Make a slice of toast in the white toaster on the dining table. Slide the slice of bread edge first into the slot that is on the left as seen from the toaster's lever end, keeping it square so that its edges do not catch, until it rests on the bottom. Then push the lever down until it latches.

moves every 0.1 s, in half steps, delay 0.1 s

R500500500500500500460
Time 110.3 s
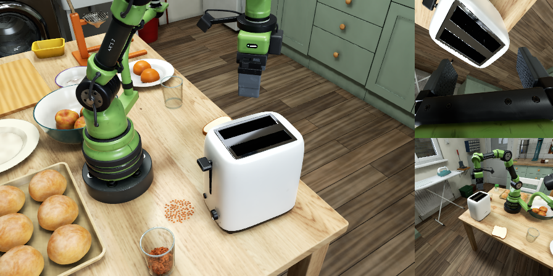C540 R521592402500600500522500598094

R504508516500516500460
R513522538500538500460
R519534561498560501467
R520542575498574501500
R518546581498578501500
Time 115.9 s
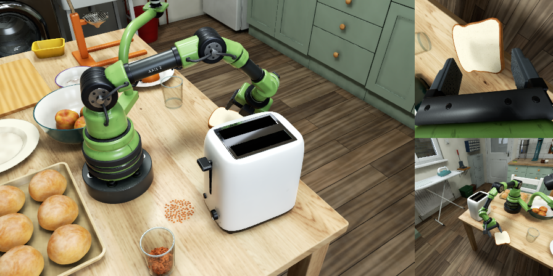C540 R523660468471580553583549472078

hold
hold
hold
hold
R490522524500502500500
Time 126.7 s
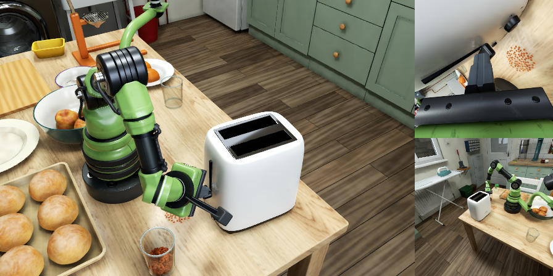C540 R495646379535570563471572437000

R473408487
R465394483500500500540
R458386481500500500540
R457390483502498501540
R466418487502498501532
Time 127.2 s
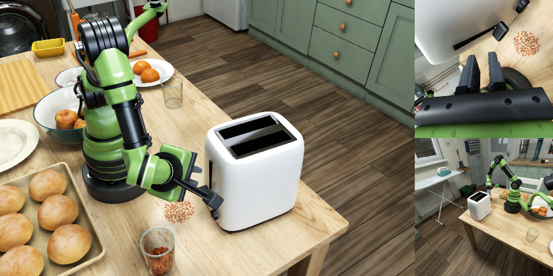C540 R490630377535570562471572437028

hold
hold
hold
R500498500500500500500
hold
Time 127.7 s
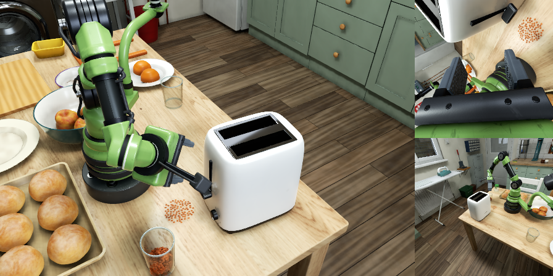C540 R486620375535569563471572437060

hold
hold
hold
hold
hold
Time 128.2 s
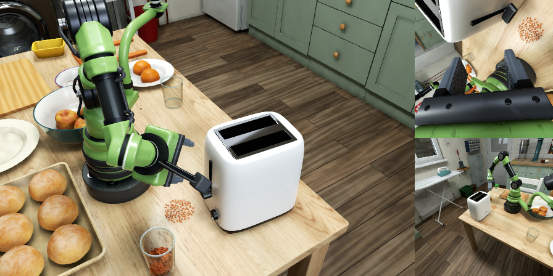C540 R486620375535569563471572437060

hold
hold
hold
hold
hold
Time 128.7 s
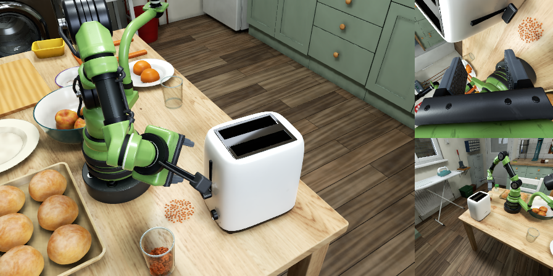C540 R486620375535569563471572437060

done
